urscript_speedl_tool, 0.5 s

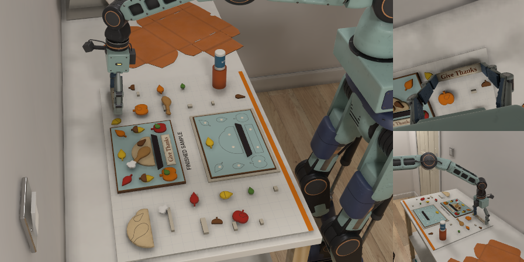R -246 991 1276, -12 99 -3, -20 0 98, 119. Base. Camera 1018, 0 66 75, 100 1 0

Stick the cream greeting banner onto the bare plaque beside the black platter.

speedl(in_tool([-0.038, -0.033, -0.082, 0.00, 0.00, 0.00]), a=5)
rq_move(49)
set_base([0.000, 0.000, 0.000])
